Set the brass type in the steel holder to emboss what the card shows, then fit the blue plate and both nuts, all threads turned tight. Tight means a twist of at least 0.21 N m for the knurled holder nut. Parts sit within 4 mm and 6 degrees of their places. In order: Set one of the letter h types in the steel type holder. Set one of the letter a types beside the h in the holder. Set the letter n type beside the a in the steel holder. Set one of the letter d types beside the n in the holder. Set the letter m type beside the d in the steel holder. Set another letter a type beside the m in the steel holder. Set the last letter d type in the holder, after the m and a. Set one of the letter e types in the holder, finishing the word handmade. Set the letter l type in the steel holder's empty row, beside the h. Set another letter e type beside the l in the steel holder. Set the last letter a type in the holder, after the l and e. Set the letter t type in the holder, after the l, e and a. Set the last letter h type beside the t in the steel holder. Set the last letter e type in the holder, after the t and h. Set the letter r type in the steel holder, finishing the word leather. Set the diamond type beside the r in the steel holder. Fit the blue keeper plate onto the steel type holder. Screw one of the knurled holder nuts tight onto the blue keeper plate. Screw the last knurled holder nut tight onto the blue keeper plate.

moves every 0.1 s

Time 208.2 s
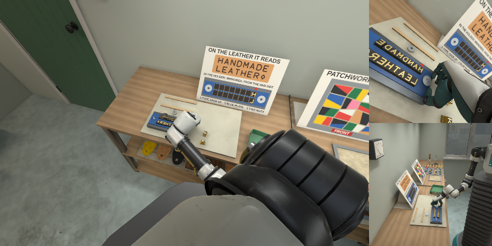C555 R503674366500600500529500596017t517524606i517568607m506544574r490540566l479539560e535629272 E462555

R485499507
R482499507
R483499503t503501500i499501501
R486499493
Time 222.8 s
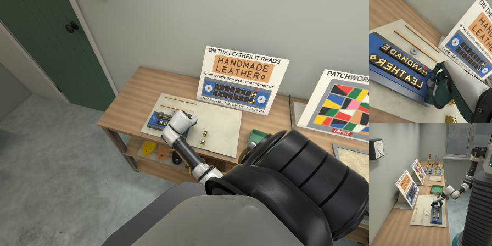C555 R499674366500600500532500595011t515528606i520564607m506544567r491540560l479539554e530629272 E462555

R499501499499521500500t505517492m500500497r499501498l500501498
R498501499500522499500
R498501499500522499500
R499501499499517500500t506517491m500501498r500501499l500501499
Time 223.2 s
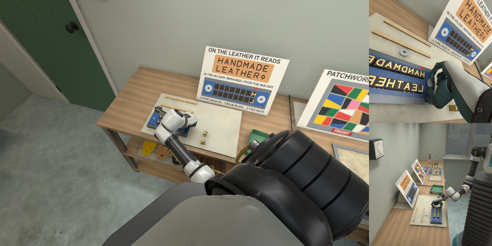C555 R499674366500600501561499579010t514529607i522564608m506544564r490541557l479540552e523629275 E462555

R499501499
R499501499500503500500
Rt508517491r500501499l500501500
hold
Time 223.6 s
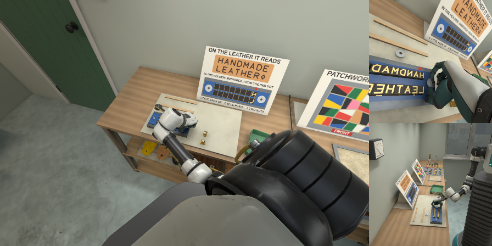C555 R499674366500600501566499575011t514529607i522564608m506545562r490542556l478542551e522628276 E462555

Rt506513494i498486493
Rt502505498i499495498
Rt499499500i501501500r500499500l500499500
Rt499496500i502503500
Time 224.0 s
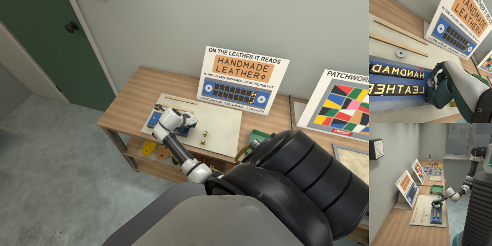C555 R499674366500600500566499575011t514529606i521565608m506545562r490542556l478542551e522628276 E462555

Rt499494501i501504500
hold
Rt500497501i501503501
hold
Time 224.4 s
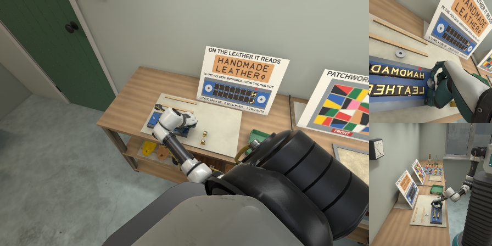C555 R499674366500600500567500575017t514524606i523569607m506545562r490542556l478541551e522628276 E462555

Rt500497501i501502501
hold
Ri500502501
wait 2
R499500499500492500500
R499499499499484500500t500498501
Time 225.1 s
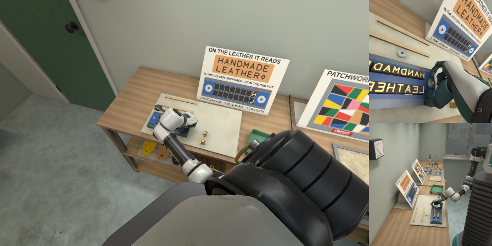C555 R499674366500600500561500579019t514523607i523570608m506545562r490542556l478541551e522628276 E462555

R500499499499480500500
R500500499500480500500i500501501
R500500499501479500500
R500500499500479500500
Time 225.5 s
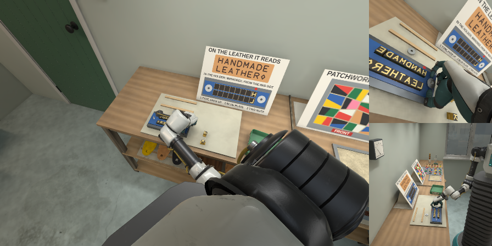C555 R499674366500600500540500592021t514522607i523570608m506545562r490542556l478541551e529629273 E462555

R500500500500479500500t499500500i500500501
R499500500500479500500t503500499i497500500m500499511r500499510l501498508
R499500499500479500500t503503499i495497499r500499509
R499500499500480500500t503507498i496494498m500499506r500500505l501499504
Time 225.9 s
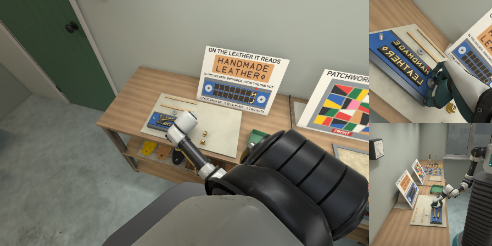C555 R499674366500600500508500600017t516524606i519568607m506544572r490540564l479539558e536629271 E462555

R499499500500480500500t502512496i500489496m500500498r500501498l500501498
R499499500500481500500t502517494i502485493r500500497l501500497
R499499500500487500500m500500497r500500497l501501498
R499500500500496501500t501516494i503485493m500500497r500500497l501501498
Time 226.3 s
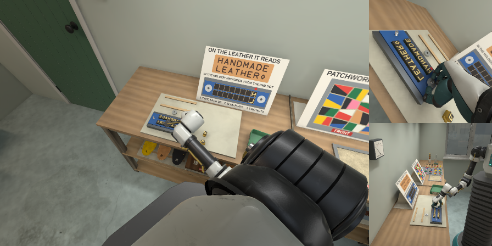C555 R499674366501600500486500599011t519529605i517566607m506544568r490541561l479540555e542628272 E462555

R499500500500507501500t500515494i503484493m500500497l500500498
R498500500500516500500i503484492m500500497r500500497l500500498
R498501500500520499500t500515493m500500497l500500498
R499501499500521499500
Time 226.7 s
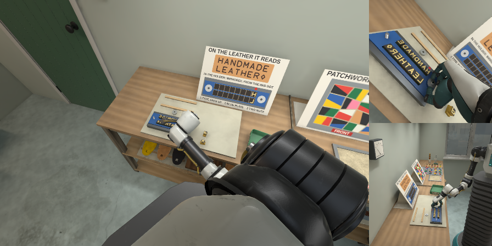C555 R499674366500600500506500600011t516528606i517566607m506544564r490541558l479540552e538629272 E462555

R500501499500522500500m500501498r499501498l500501499
R501501499500522500500
R501501499500522500500
R500501499500522499500r500502499l500501499
